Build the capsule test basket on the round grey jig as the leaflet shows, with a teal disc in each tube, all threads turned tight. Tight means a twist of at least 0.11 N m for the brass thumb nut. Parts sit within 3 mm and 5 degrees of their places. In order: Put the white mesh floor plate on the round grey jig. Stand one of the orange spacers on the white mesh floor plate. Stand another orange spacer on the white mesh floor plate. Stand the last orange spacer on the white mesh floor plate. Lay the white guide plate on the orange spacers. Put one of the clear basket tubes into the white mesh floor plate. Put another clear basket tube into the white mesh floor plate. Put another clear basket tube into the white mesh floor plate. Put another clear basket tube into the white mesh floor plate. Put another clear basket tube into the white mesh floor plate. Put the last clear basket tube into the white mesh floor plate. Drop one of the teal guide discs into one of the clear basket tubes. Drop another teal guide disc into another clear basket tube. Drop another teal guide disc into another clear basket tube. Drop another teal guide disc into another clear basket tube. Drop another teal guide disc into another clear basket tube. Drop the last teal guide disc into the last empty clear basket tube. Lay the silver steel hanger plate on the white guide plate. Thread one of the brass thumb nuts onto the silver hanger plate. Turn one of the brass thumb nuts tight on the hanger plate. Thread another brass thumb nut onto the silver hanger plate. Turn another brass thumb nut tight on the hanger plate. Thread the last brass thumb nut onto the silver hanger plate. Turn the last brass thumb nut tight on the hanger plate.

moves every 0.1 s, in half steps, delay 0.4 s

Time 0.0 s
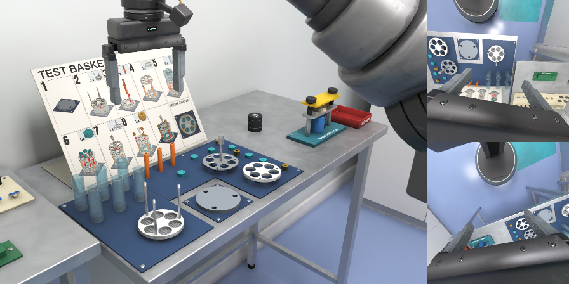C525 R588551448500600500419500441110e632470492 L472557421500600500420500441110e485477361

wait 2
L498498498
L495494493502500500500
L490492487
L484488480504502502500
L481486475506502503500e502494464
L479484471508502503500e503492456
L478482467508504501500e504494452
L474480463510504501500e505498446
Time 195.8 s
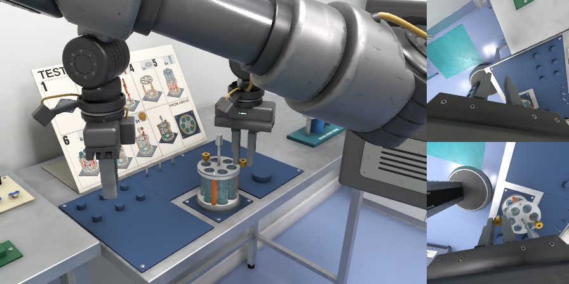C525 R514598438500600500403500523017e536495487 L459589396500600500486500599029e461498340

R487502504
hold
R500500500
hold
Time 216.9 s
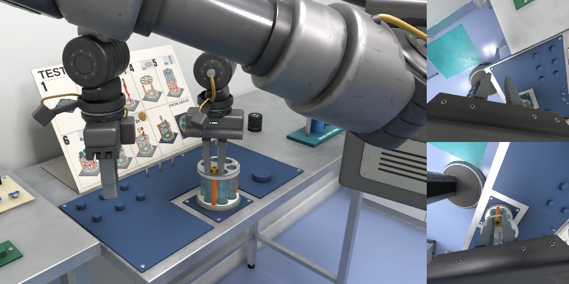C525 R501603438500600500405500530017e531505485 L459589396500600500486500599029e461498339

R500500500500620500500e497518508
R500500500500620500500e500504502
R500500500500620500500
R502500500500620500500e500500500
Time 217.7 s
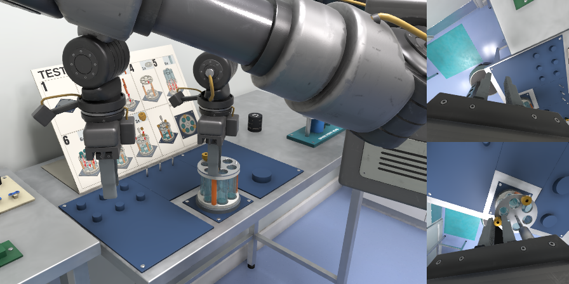C525 R501603439500600500539500592017e530512488 L459589396500600500486500599029e461498339

R500500500500620500500e500500500
R500500500500620500500e500500500
R500500500500620500500e501498504
R500500500500620500500e500500500
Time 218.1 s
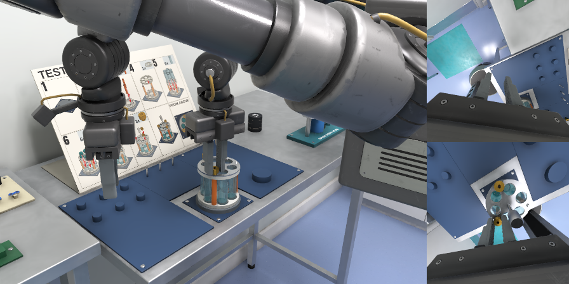C525 R501603439500600500594500533017e530512488 L459589396500600500486500599029e461498339

R500500500500618500500e502494502
R500500500500620500500
R500500500500620500500e499510506
R500500500500614500510e501502506
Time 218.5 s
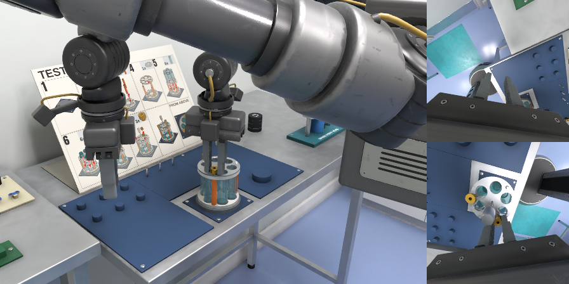C525 R501603439500600500592500462017e530512488 L459589396500600500486500599029e461498340

R500500500500574500507
hold
R502500500500506500500
hold
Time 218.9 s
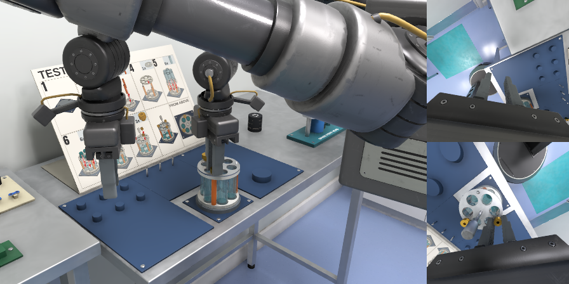C525 R501603438500600500535500406017e530513488 L459589396500600500486500599029e461498339

hold
hold
R500500500500454500500e502484496
R500500500500406500500
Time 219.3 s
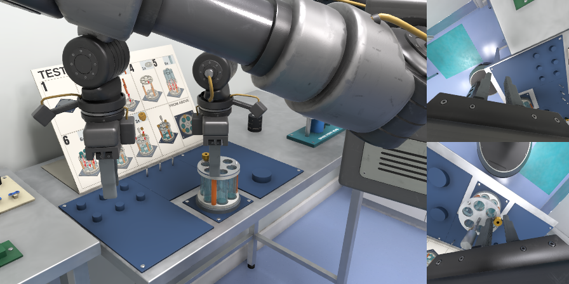C525 R501603438500600500502500400024e530513488 L459589396500600500486500599029e461498339

R500498500500382500500
R500498500500380500500e505470489
R500500500500380500500
R500500500500380500500
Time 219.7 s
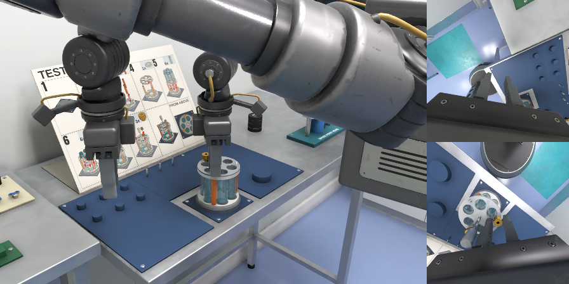C525 R501603439500600500531500405024e530510487 L459589396500600500486500599029e461498339

R502500500500380500500e506470485
R502500502500380500500
R500500502500380500500
R500500500500380500500
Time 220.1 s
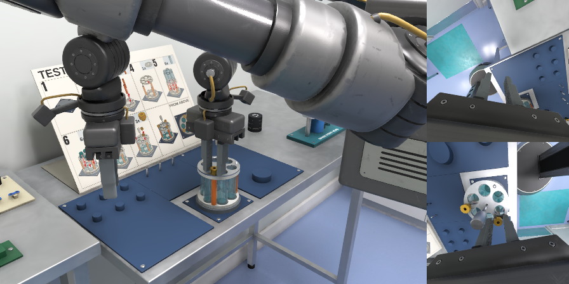C525 R501603438500600500591500459024e531505484 L459589396500600500486500599029e461498340

R500498500500380500500e505484491
R500500500500380500500e502496500
R500500500500380500500
R500500500498380500500e500500502
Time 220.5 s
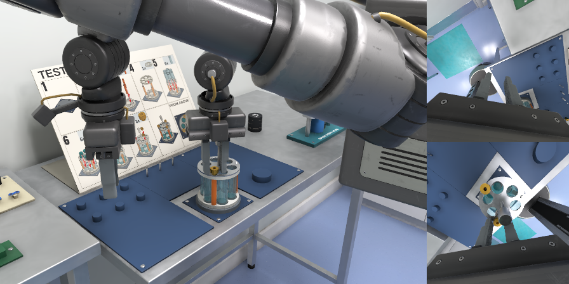C525 R501603439500600500592500540024e532500481 L459589396500600500486500599029e461498340

R502498500500380500500e500500502
R500500500500380500500e499508508
R500500500500380500500
R500500500500380500500e500502502
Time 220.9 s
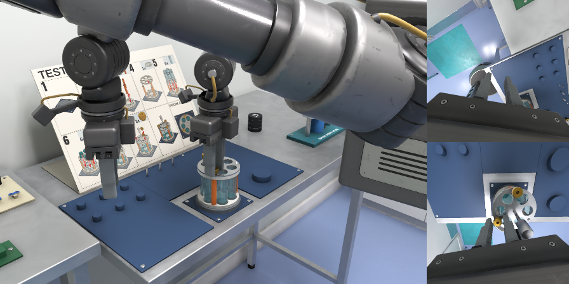C525 R501603439500600500542500591024e533499480 L459589396500600500486500599029e461498339

R500498500500380502500
R502500500498380500500e500502504
R502500500500380500500e500500500
R502500500500380500500e500504504
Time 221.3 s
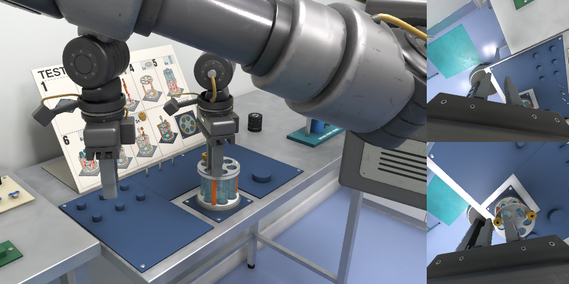C525 R501603439500600500452500588024e533499480 L459589396500600500486500599029e461498339

R500500500500380500500e500498498
R500500500500380500500e500500500
R500500500500380500500e500502502
R500500500500380500500e500500500
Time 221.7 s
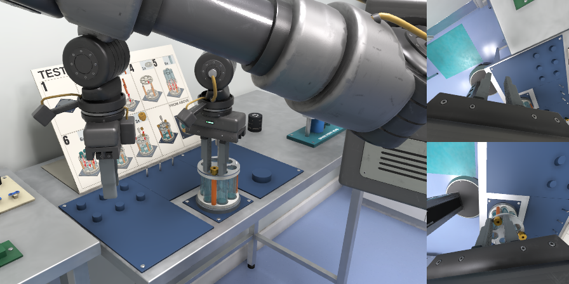C525 R501603439500600500403500524024e533499481 L459589396500600500486500599029e461498339

R500500500500380500500
R500500500500394500476
R502498500500470500500
R500498500500552500500
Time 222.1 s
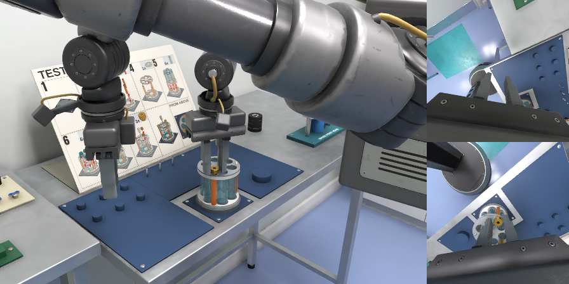C525 R501603439500600500412500453024e533499481 L459589396500600500486500599029e461498339

R500498500500602500500
R500498502500614500500
R500498502500614500500
R500500500500614500500
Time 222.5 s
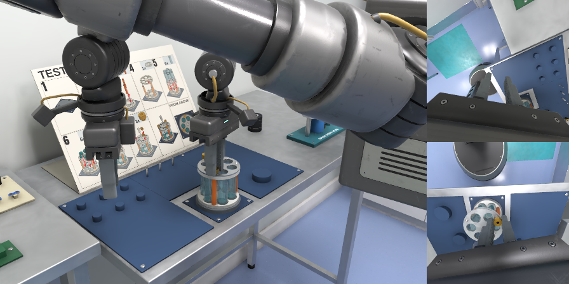C525 R501603438500600500434500424017e533498480 L459589396500600500486500599029e461498340

R502500500500614500500
R502500500500614500500
R500498500500614500500
R500500500500614500500
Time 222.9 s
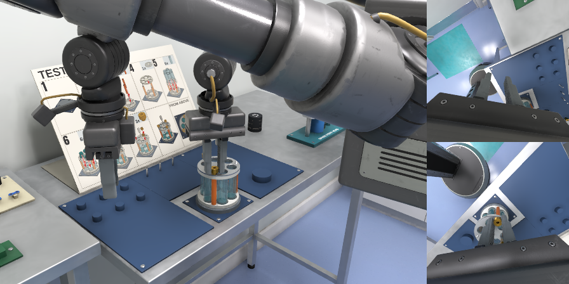C525 R501603439500600500400500493017e532503484 L459589396500600500486500599029e461498339

R500500500500614500500
R500498500500614500500
R500498500500612500500e500506504
R500498500500612500500e500498498
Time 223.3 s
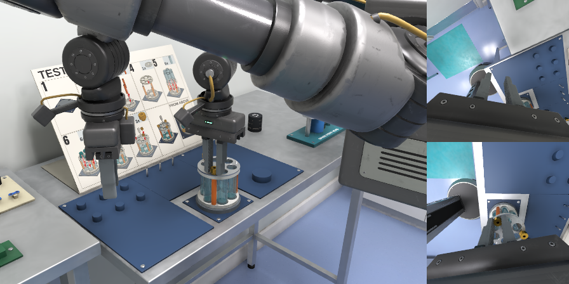C525 R501603439500600500418500558017e531508486 L459589396500600500486500599029e461498339

R502498500500614500500e500498498
R502498500502614500500e500496498
R500498500502612500500
R500498500500614500500e500494496
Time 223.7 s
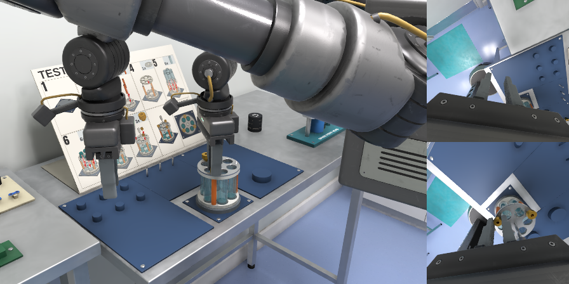C525 R501603439500600499493501600017e530512488 L459589396500600500486500599029e461498339

R500500500500614500500
R502498500500614500500e502494500
R502498500500612500500e500496498
R500498500500612500500e500498500
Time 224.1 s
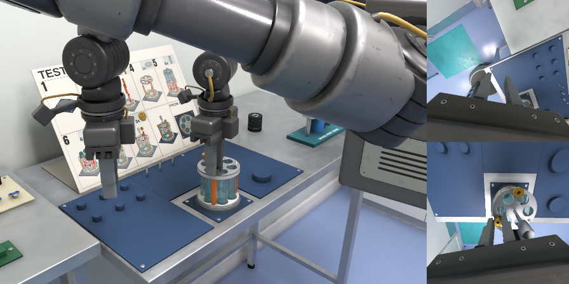C525 R501603439500600500565500576017e530512488 L459589396500600500486500599029e461498340

R500498500500614500500e500496498
R500500500500614500500
R502498500500612500500e500498498
R500498500500606500500e500500500
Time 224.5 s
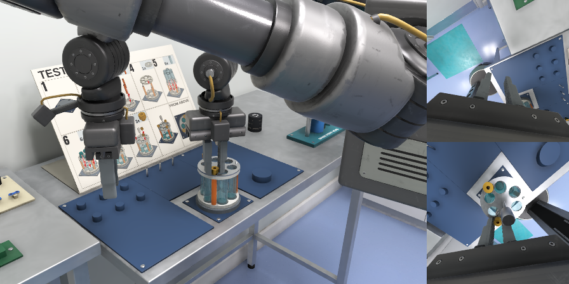C525 R501603439500600500600500508017e530512488 L459589396500600500486500599029e461498339

R502498500500572500500
hold
hold
hold
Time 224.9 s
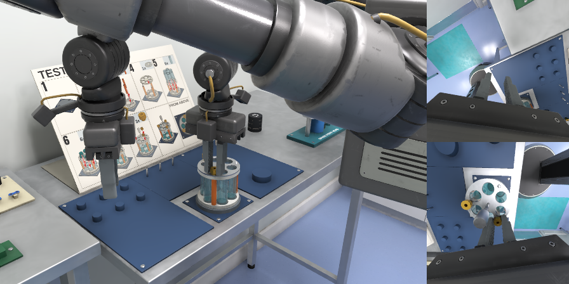C525 R501603439500600500578500437017e530512488 L459589396500600500486500599029e461498339

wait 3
R502498500
hold
hold
R502498500500546498500e502492500
R502498500500588498500e500494496
R500498500500612500500
R500498500500608500500e499516510
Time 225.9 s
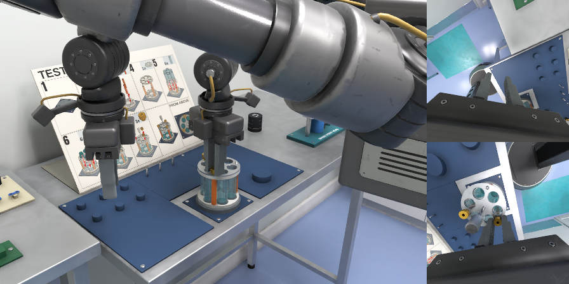C525 R501603439499600500568500427017e530513488 L459589396500600500486500599029e461498339

R502498500500572500500
R500498500500532500500
hold
hold
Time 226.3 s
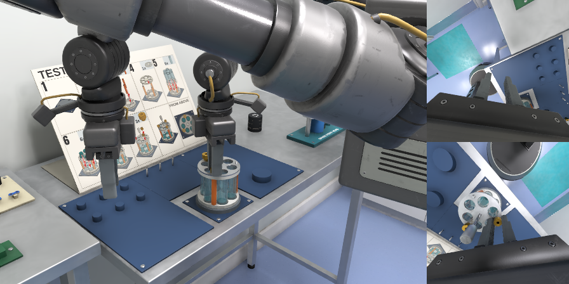C525 R501603439500600500519500402017e530513488 L459589396500600500486500599029e461498339

R502498500500500500510
R500498500500500500507
hold
hold
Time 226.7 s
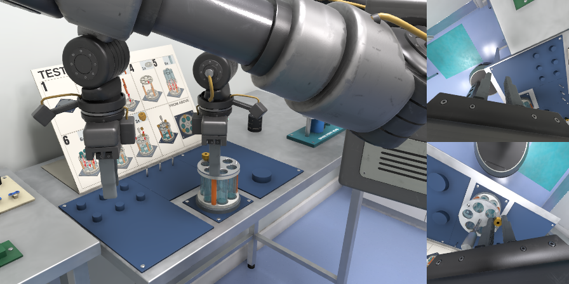C525 R501603439500600500496500400017e530514489 L459589396500600500486500599029e461498339

R502500500500492500500
R502500500500454500500
R502498500500410500500
R500496500500386500500e505470493
R500494500500380500500
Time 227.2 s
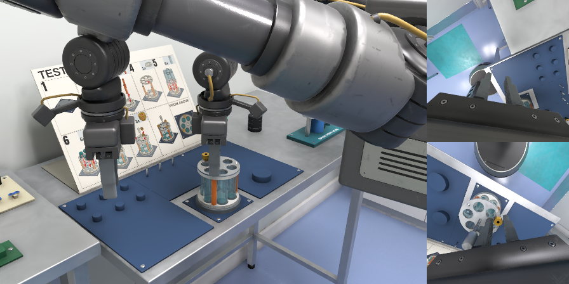C525 R501603439500600500496500400024e530514488 L459589396500600500486500599029e461498339

R500496502500380500500
R500496500500380500500e507466489
R500496500500380502500
R502496500500380500500
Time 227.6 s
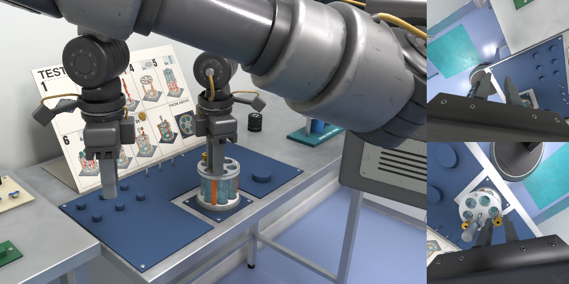C525 R501602438500600500554500416024e531509487 L459589396500600500486500599029e461498339

R502496500500380500500e508468485
R500496500500380500500
R500494500500380500500
R500492500500388500500e508468483
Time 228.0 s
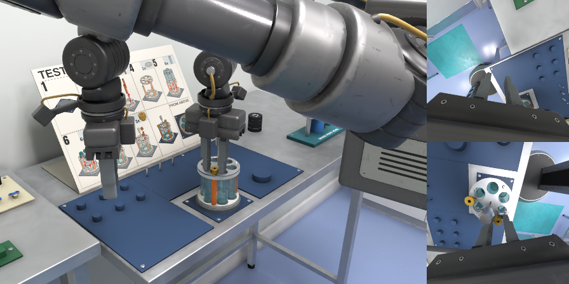C525 R501601439500600500599500483024e532503484 L459589396500600500486500599029e461498339

R500478500500426500500e512464487
R502462500e515464496
R502438500e522456503
R500420502500500500500e530446506
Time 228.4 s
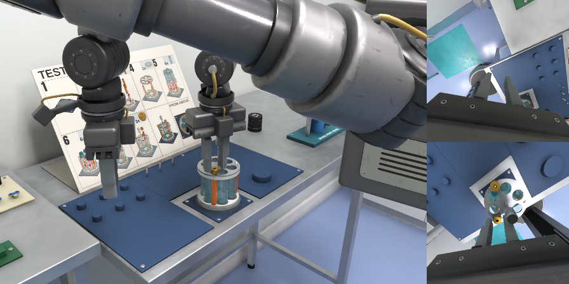C525 R501601439500600500579500561024e534497481 L459589396500600500486500599029e461498339

R501414512500496500500e535442510
R501416522500492500500e536444517
R503434539500486500500e535454527
R503458555500478500500e532466534
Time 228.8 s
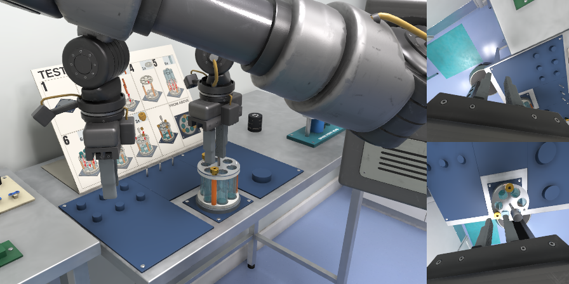C525 R501591439500600500563500577024e538488480 L459589396500600500486500599029e461498340

R503486573500470498500e527480546
R502506585500466500503e522492551
R503522591500464500500e517502557
R504532595500462500500e517508557
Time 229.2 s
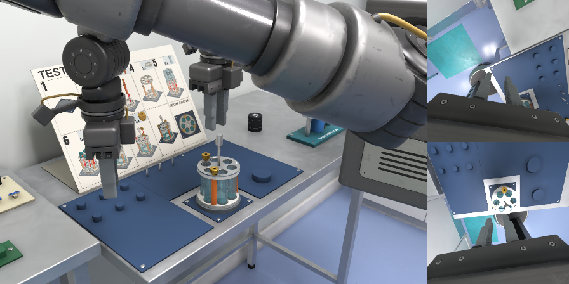C525 R502576444499600500557500582024e545479485 L459589396500600500486500599029e461498339

R504536595500460500500
R504538595500460500500
R505540593500460500500
R505544593500460500500e510536564
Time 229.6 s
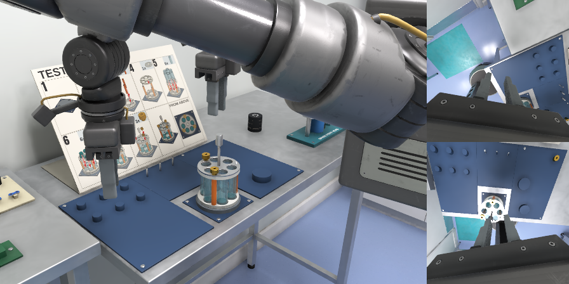C525 R502578461500600500536500593027e548478496 L459589396500600500486500599029e461498339

R505546591500460500500e509552574
R505548593502460500503e511560576
R503552591502458500500e511564572
R503554587500458500500e512566564
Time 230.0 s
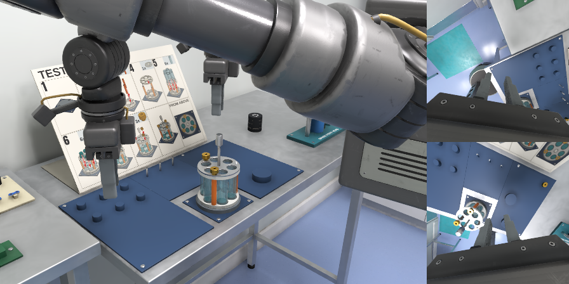C525 R503586480500600499509501600027e551483507 L459589396500600500486500599029e461498339

R504556583500460500500e515568560
R504560579502460500500e516566552
R503566575502460502500e512570546
R503570571500460500500e509570537
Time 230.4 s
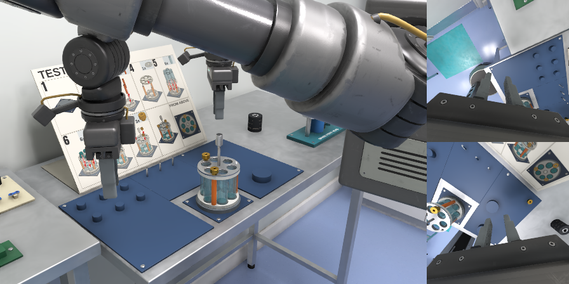C525 R504596498500600500481500598027e553496522 L459589396500600500486500599029e461498339

R503564559500466500500e508562529
R503552545502472500500e504552519
R501538528502480502500
R500524516500486502500
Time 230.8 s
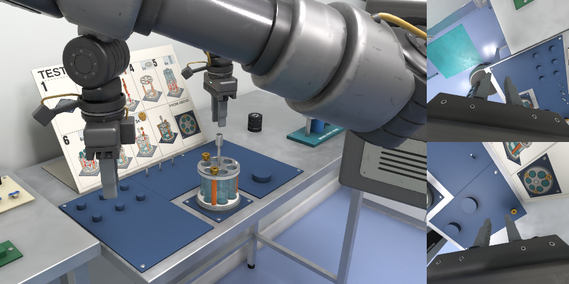C525 R504609514500600500455500589030e556510532 L459589396500600500486500599029e461498339

R501512508500494500500
hold
hold
hold
